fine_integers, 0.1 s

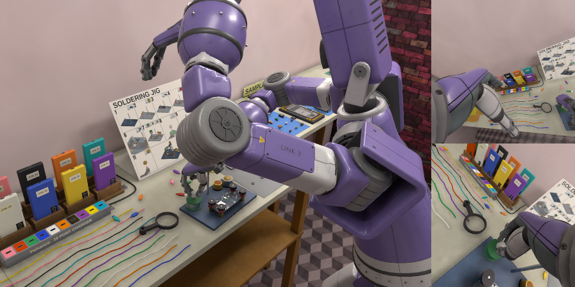R 499 -79 70, 0 0 -100, 100 -1 0, 10, tips 15 34 124, 23 59 125, 6 60 125, -10 42 56. L 464 111 541, 0 0 -100, -100 0 0, 96, tips 15 12 123, 21 -106 124, 4 -106 125, -13 -107 122. Base. Camera 111 870 877, 27 -81 -52, -94 -34 3
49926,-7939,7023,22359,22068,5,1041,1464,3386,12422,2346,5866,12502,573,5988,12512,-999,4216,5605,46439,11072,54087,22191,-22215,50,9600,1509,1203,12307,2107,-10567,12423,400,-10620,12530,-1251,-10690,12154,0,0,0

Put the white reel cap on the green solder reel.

49927,-7938,6623,22351,22076,13,0,1601,4230,12179,2265,5414,12362,561,5660,12299,-997,4220,5598,46466,11055,54092,22191,-22216,50,9600,1509,1203,12307,2107,-10567,12423,400,-10620,12530,-1251,-10691,12154,3,3,0
